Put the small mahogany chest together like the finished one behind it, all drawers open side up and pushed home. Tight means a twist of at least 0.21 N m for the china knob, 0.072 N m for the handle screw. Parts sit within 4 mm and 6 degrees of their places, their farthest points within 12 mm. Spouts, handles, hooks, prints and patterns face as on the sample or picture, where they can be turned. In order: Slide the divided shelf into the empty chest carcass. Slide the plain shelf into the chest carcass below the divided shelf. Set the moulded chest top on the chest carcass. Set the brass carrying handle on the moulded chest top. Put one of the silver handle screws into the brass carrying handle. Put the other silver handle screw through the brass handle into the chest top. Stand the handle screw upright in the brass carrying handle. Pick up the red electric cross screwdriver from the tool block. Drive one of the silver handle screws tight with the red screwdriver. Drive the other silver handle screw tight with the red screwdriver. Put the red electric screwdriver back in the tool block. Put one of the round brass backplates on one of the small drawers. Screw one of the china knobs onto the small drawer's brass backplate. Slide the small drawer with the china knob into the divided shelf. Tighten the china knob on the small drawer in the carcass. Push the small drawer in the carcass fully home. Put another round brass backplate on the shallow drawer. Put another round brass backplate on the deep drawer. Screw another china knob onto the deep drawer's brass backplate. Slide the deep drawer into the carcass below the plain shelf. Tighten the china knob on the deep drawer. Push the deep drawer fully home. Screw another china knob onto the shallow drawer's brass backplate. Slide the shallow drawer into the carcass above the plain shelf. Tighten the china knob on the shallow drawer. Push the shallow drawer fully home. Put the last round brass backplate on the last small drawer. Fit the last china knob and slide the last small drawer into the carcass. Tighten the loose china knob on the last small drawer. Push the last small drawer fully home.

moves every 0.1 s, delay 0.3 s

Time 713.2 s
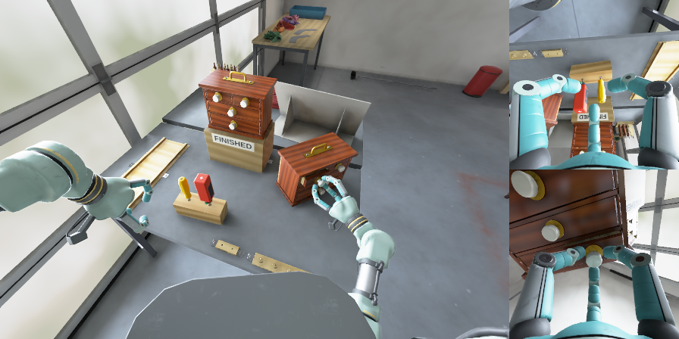C547 R559645363457500590426442465032t500476646i521512647m479512647e552646248 L427618320512595529401515492043t500530633i525485632m475485633e363575264 E496547

hold
hold
Rt500508500i496497500m504498500
R502498498t500510500
Rt500505500i496497500m505498500
Rt500499500i495498500m505498500
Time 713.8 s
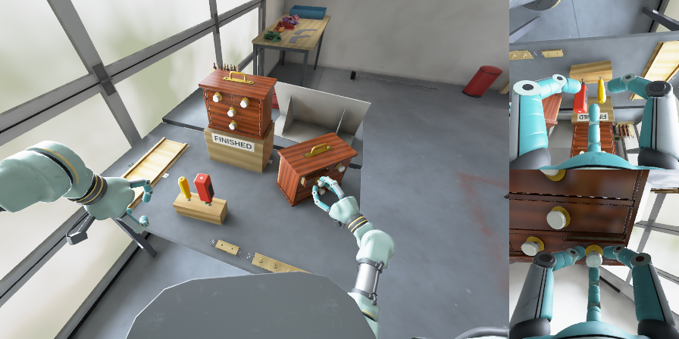C547 R559645363457500590420454462029t500478647i520511647m480511647e551646248 L427618320512595529401515492043t500530633i525485632m475485633e363575264 E496547

Ri499500500m505497500
R501499499t500508497i491496496m507496496
Rt500514494i484491491m515492491
R501499499498500503500t500514494i483491490
R501499499491500520500i484491491m515492491e499500502
R501499499482500539500t500511495
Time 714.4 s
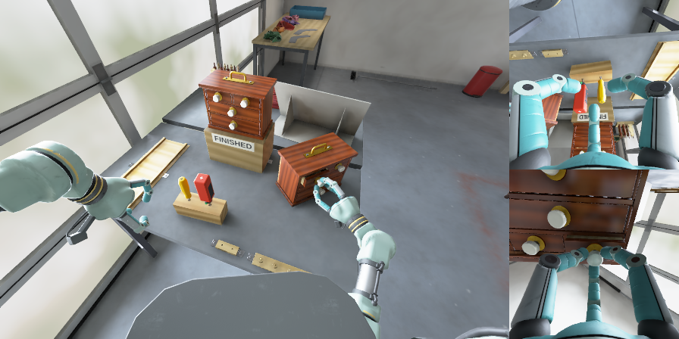C547 R560644362457500590420454462019t500484646i517509647m485509647e551646247 L427618320512595529401515492043t500530633i525485632m475485633e363575264 E496547

R500499499475500554500
R500499500472500559500i483492491e508500498
R500499500471500561500
R501499499471500562500e507500499
R501499499471500562500
